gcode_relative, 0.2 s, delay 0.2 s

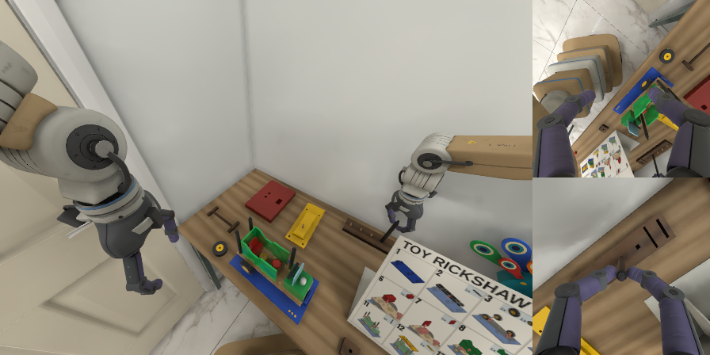R 398 -498 895, 3 -22 -97, -99 -11 -1, 11, tips 0 -14 146, 0 14 146. L 270 151 1096, 0 -1 -100, 100 -8 0, 65, tips 0 42 146, 0 -40 147. Base. Head -7 41. Camera 103 -12 1415, 75 -9 -66, -12 -99 0

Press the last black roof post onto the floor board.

T1 G91 G1 X0.0 Y0.0 Z0.0 A0.0 B0.0 C0.0 S0.0
T1 M100 (thumb) 0.0 20.7 -14.2
T1 M100 (index) 0.0 -29.2 -22.7
T2 G91 G1 X0.0 Y0.0 Z0.0 A0.0 B0.0 C0.0 S65.8
